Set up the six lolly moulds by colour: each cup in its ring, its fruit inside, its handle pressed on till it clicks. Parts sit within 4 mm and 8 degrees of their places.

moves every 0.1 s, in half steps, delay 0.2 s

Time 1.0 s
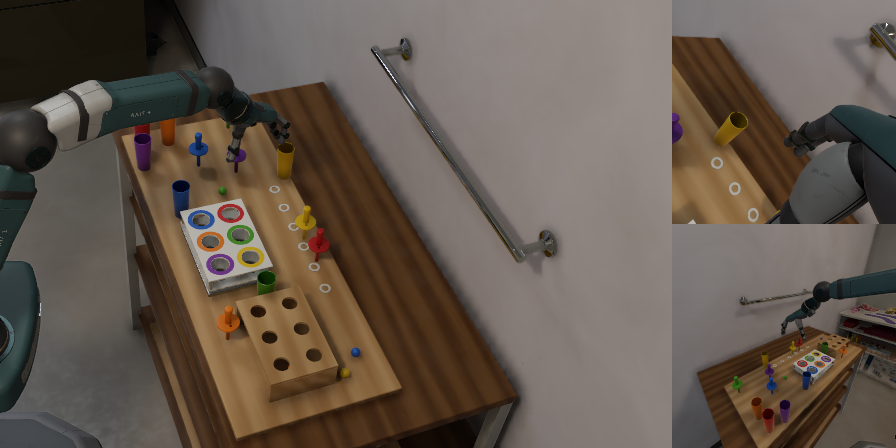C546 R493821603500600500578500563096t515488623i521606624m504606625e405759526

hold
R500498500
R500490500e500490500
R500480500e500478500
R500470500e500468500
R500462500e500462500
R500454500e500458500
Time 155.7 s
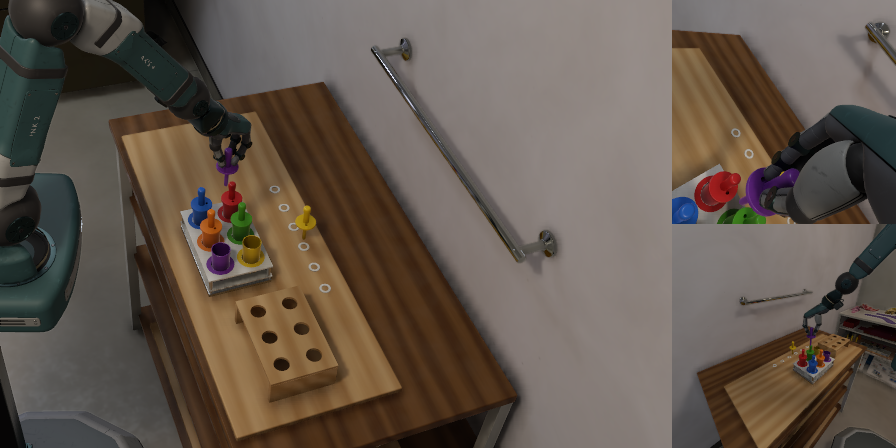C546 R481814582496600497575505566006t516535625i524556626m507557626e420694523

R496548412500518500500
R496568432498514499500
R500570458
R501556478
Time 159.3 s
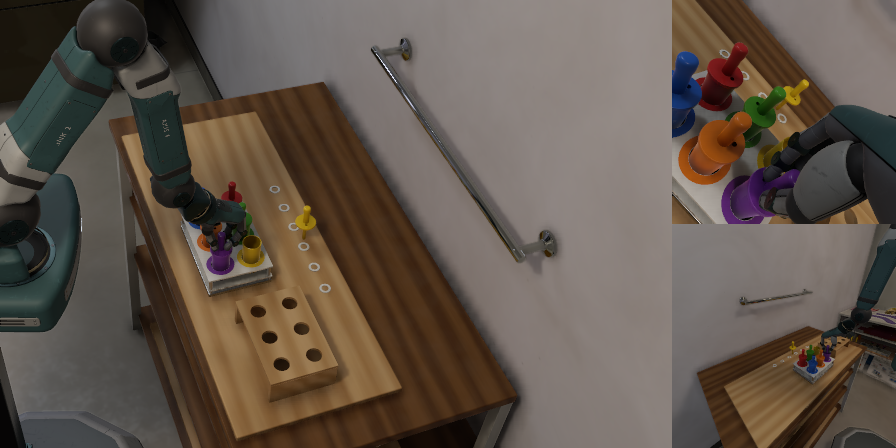C546 R481845557496600498586505552005t515534625i524554625m506555624e442706529

hold
hold
hold
R499504497t500504499m500499500
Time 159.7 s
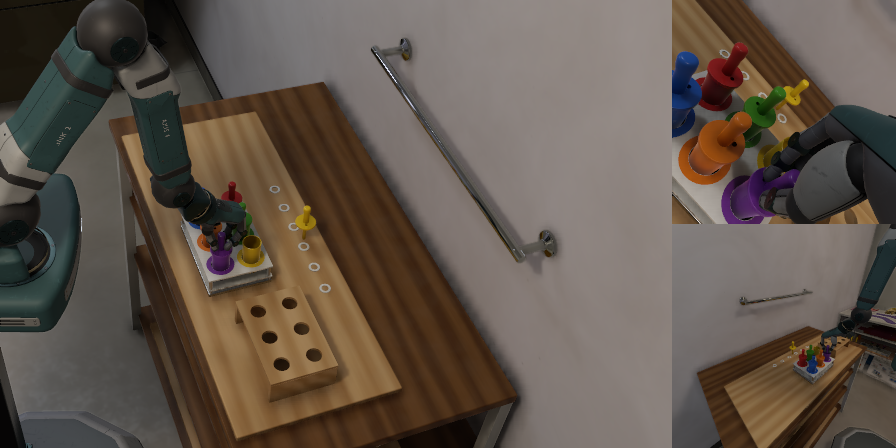C546 R481845557496600498586505551005t515534625i524554625m506555624e442706529

Rt500501500i500499500m500499500
Rt500498500i500502500m500502500
R498502499t500496500i500504500m500504500
Rt500491499i501512500m500511500
R500498500t500490499i501514500m500515500
R502476501t500493499i501517500m500512500
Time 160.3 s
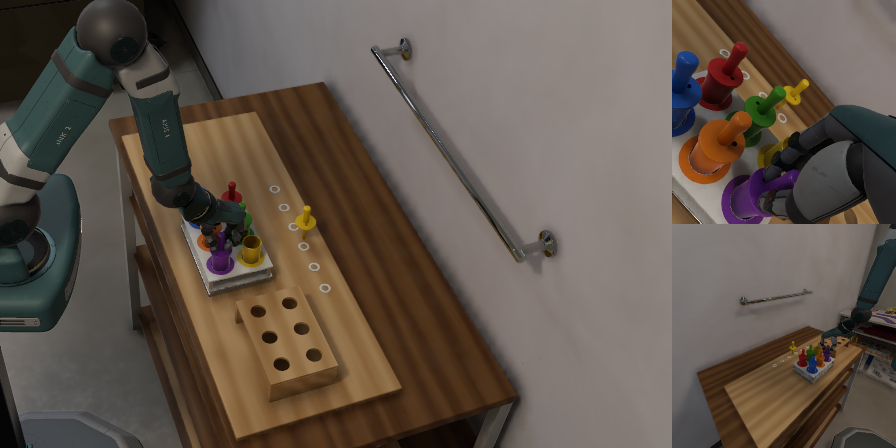C546 R481845557496600498586505552008t515532625i524555625m506557624e442706529

R509450504t500497500i499510500m501505500
R525436518i499502501m501500501
R546440534501498498500t500501501
R566464552t500501500
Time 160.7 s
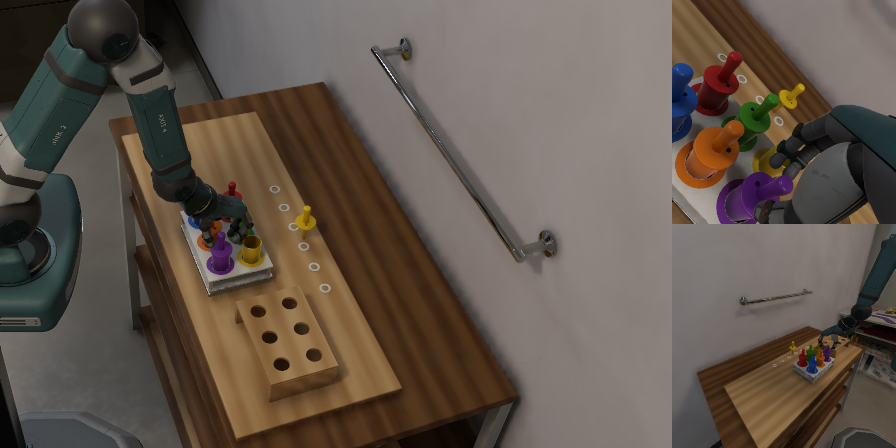C546 R481840558496600497586505552032t515524624i525572625m506571625e437702527

R578490560501498498500i500498500
R582508562502498496500
R582512562502498496500
R581512564502498496500
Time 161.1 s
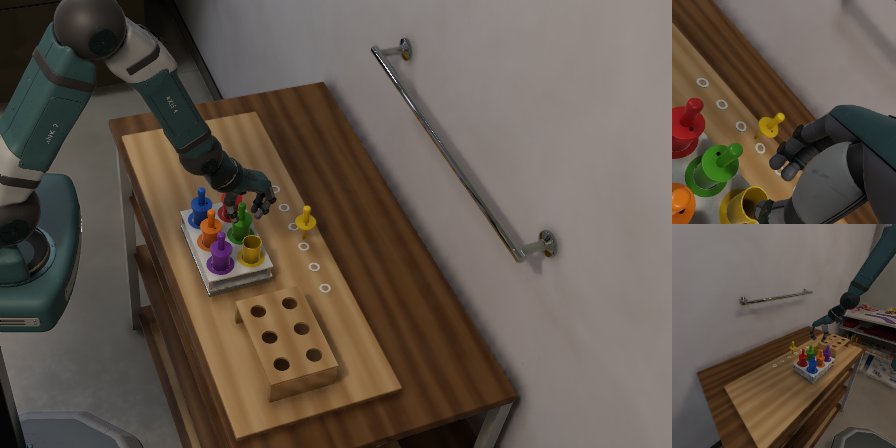C546 R494832567496600498585504553030t515524624i524570626m507569625e436702527

R579514563502498496500
R576520559502498496500
R568526553502498496500
R549534538
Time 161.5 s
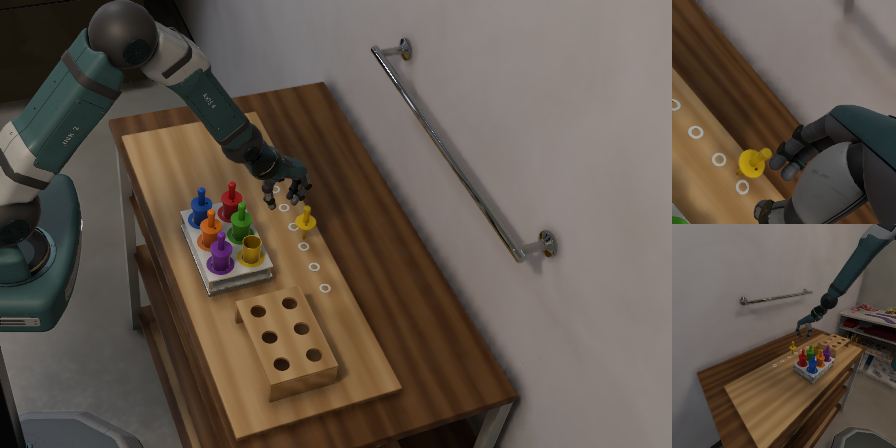C546 R511835581498600499584502554030t515524624i524569625m507569625e446710534

R529536522
R513524510
hold
R500502500501500498500
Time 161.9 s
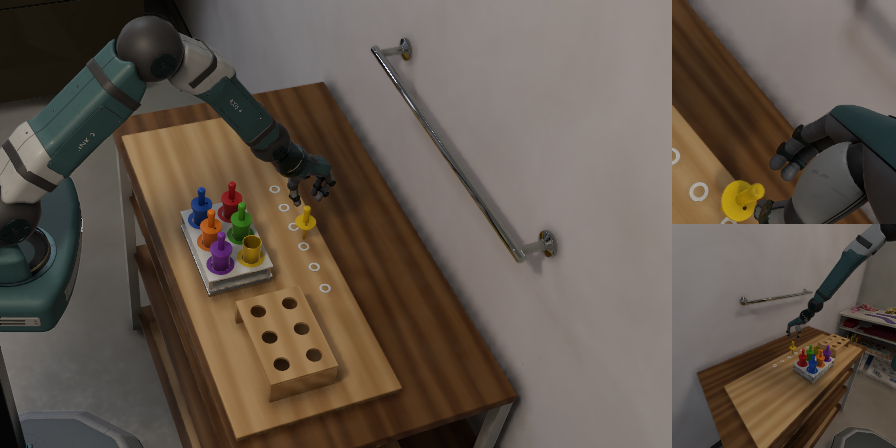C546 R522841589499600499583501555030t515524624i524569625m507569625e454720540

hold
hold
hold
hold
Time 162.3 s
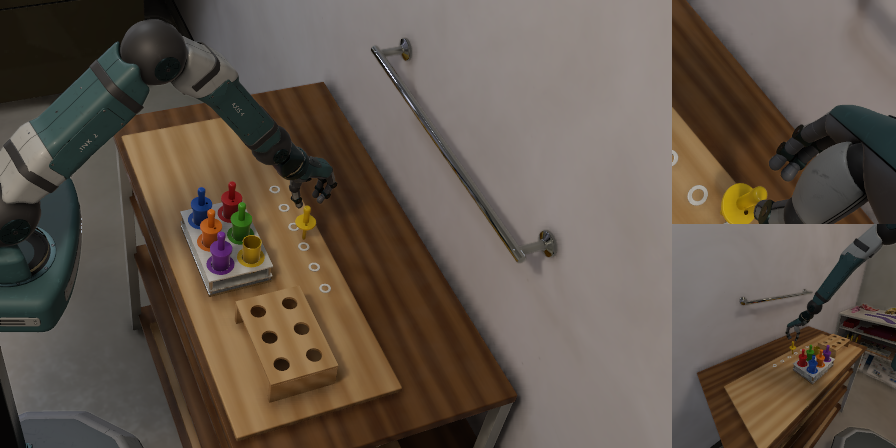C546 R523843590500600500583500555030t515524624i524569625m507569625e455721540

R498520499t500504500i500495500m500495500
R496540498
R498550499t500504500i500495500m500494500
R500548500t500504500i500494500m500494500
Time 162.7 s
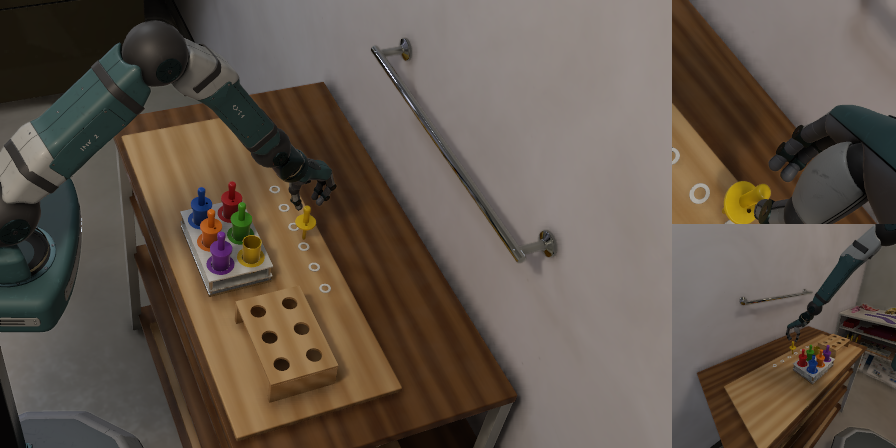C546 R522845590500600500583500555026t515526624i524567626m507567626e455722541

R500538500i500495500m500494500
R498526499t500504500i500494500m500494500
R500512500t500504500i500494500m500494500
Ri500494500m500494500
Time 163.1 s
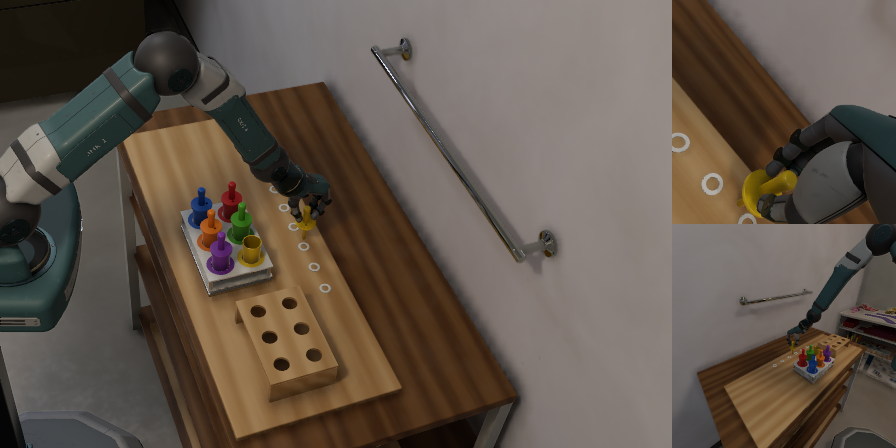C546 R522854590500600500583501555015t516530624i524561626m507560626e459728543

Rt499504500i500494499m500494499
Rt499500500i500496500m500498499
Rt500505498i499498499m499498498
R498498499t501507498
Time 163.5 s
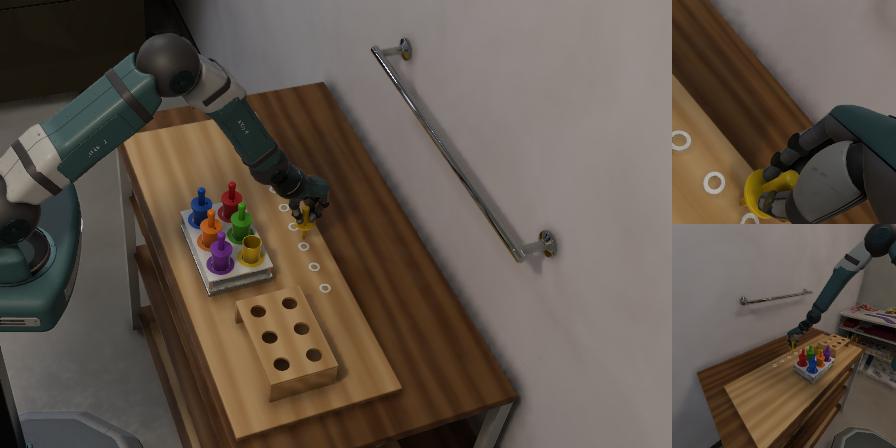C546 R522855590500600500583500555007t515532625i524554626m507554626e459729543

R493480492t501508498i499498499m499496499
R483458484t501506499m500497499
R468442470500502500500t500505499
R456436458500504500500t500504499m500497499
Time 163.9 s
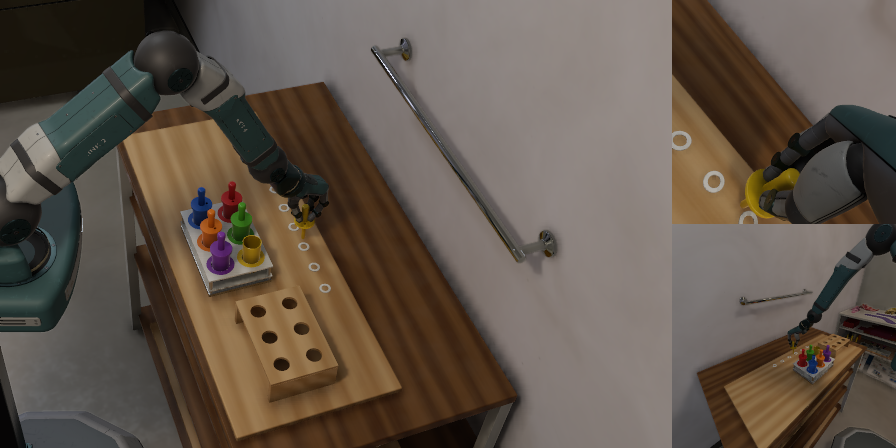C546 R521853589500600500583500555006t515534624i524555626m506555626e459728543

R450438451
R447442447500504500500t500505499
R445446446t500506499i499496499
R444448444499504502500
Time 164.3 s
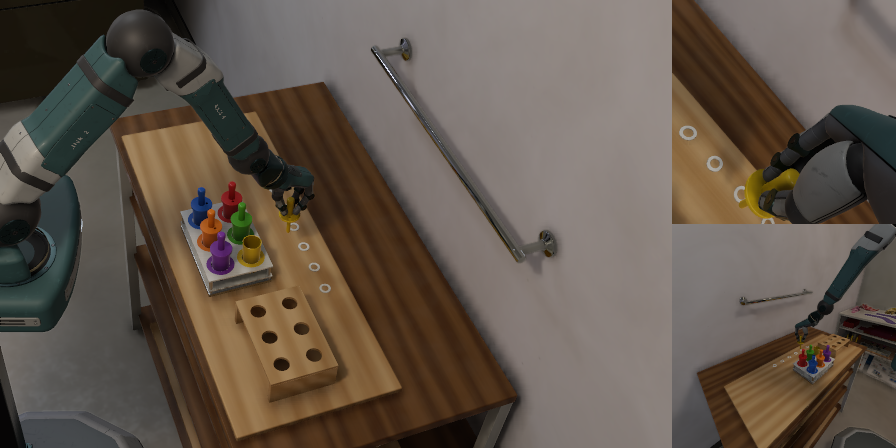C546 R512840580500600500584500554006t515533624i524555626m506554626e450715536

R443456443499504502500
R446466444499504502500
R456490456
R471510471499502502500
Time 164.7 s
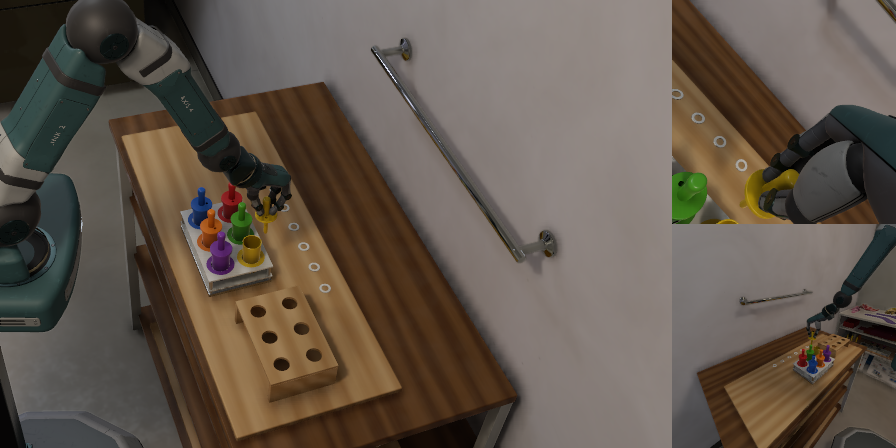C546 R500830568500600500586499551006t515533625i524554626m506554626e439703527

R487514485i499497499
Rt500505499
hold
R500500500500500500500
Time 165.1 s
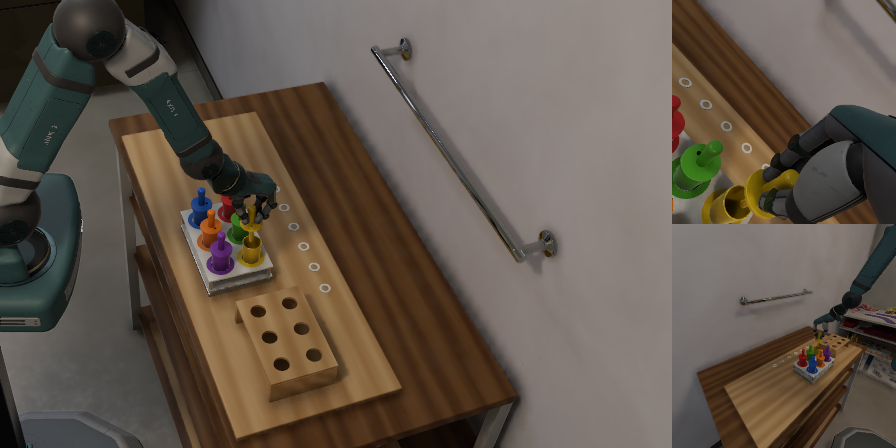C546 R495830563500600500587500550006t515533625i524554626m506554626e435700524

R500500500
hold
hold
R502520501
R505542504
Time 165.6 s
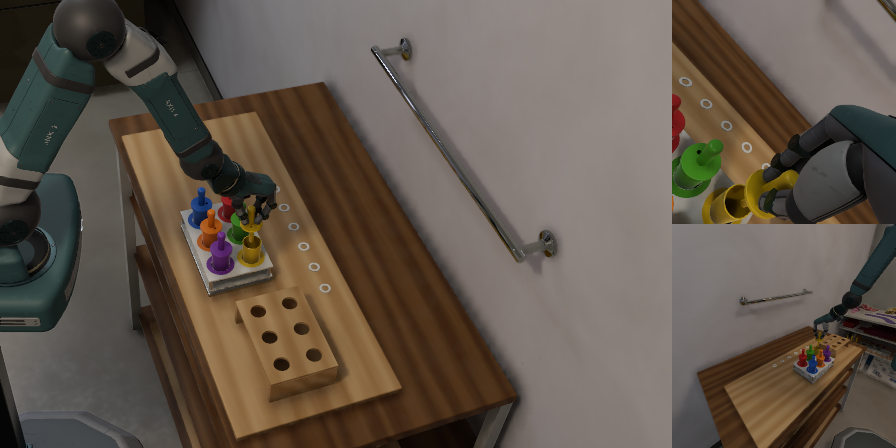C546 R495830563500600500587500550006t515533625i524554626m506554626e435700524

R505554504
R503552503
R500540500
R498530499
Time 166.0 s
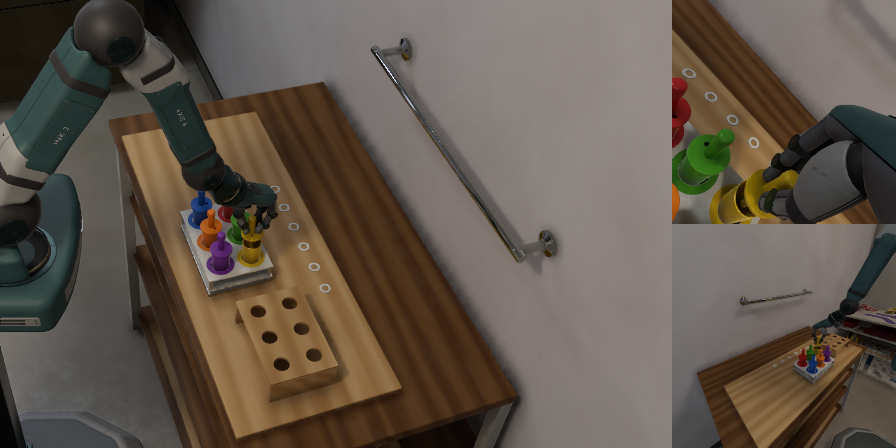C546 R496839563499600500587501550006t515533625i524554626m506554626e441704528

R498526499
R498526499
R498526499
R498530499m500497499
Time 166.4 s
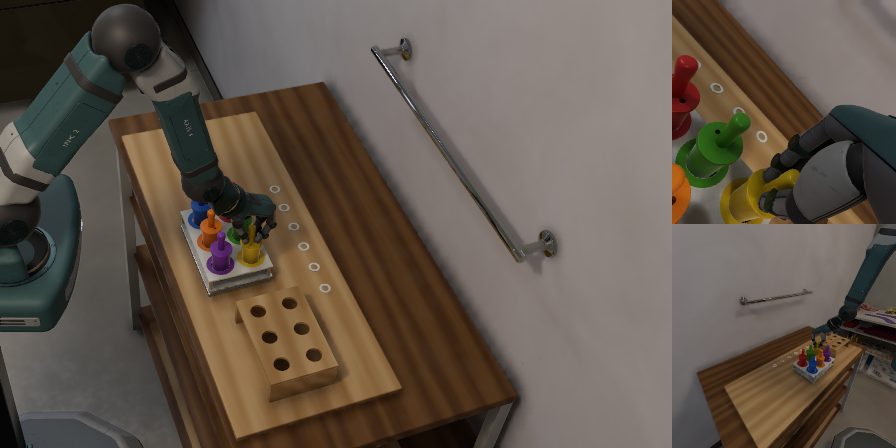C546 R495845564500600500587500550006t515533625i524554626m506554625e446709531

R499532497t501506498
R499530497
R499520497
R497510497
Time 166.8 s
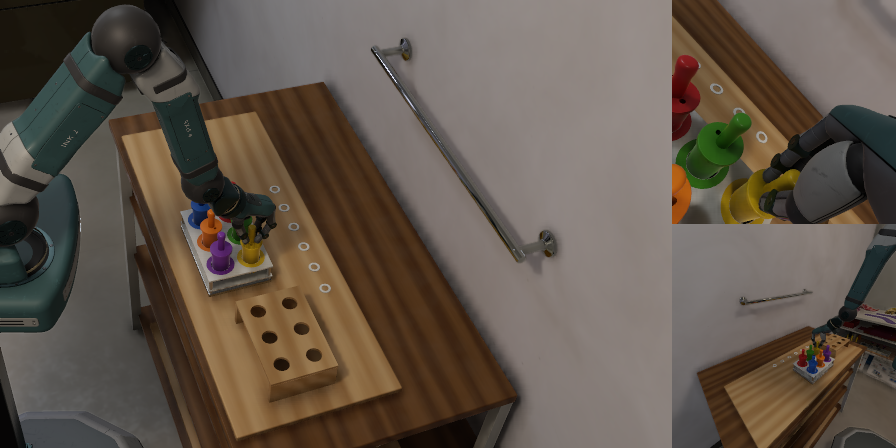C546 R496845564500600500587500550006t515533624i524554626m506554625e447710531

R497508497
hold
hold
hold
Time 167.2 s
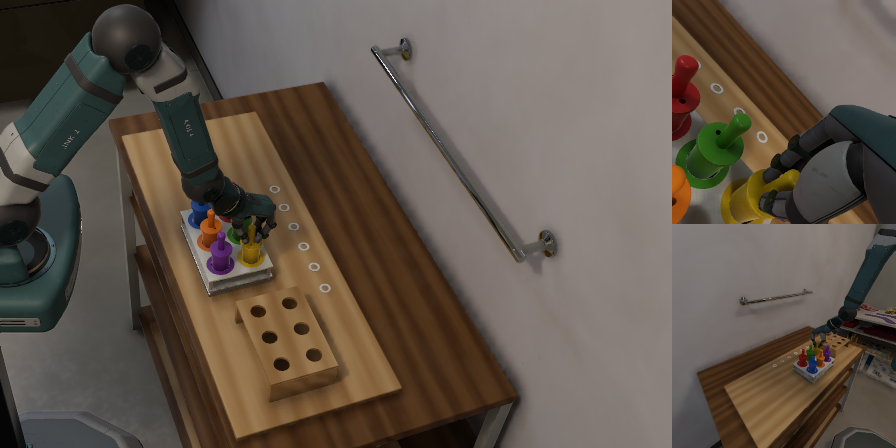C546 R496845564500600500587500550006t515532624i524553626m506553625e447709531

R499506497t500503499i500499499m500499499
R499504497t499500500i500499500m500499500
Rt500498500i500502500m500502500
Rt500496500i500504500m500504500
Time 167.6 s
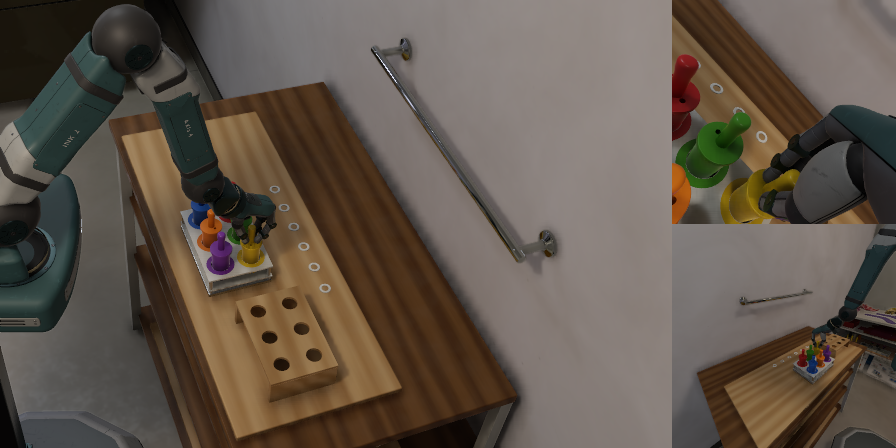C546 R496845564500600500587500550006t515532624i524554625m506554625e447709531

R498504499t500490500i500513500m500513500
R500498500t500486500i501518500m500515499
R501476498t500486500i501519499m500518499
R503450495t500496500i500510499m500509500
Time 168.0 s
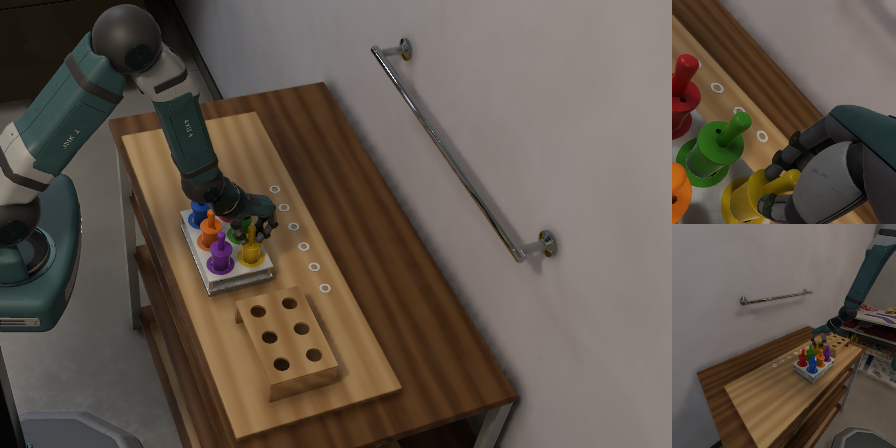C546 R495845564500600500587500550017t515528624i524560625m506561625e447709531

R505424489500502500500t500504500i499501500m500501501
R510410483500506500500i499496501
R516408474500508500500i500496501
R520416470500508500500t500502500m500498500
